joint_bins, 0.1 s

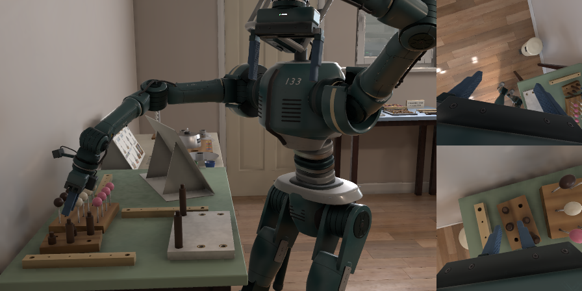R joints 91 23 -115 55 -98 62 -105, 669 -263 124, 32 -24 -92, -59 -81 0, 34. L joints 153 49 -125 84 -64 102 -129, 452 352 508, 20 8 -98, 42 -91 1, 110. Torso joints 437. Base. Camera 1102 1010 567, -59 -78 -21, -80 60 -2

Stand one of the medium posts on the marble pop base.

128 128 128 127 128 128 127 78 128 128 128 128 128 128 128 255 128 128 128 128
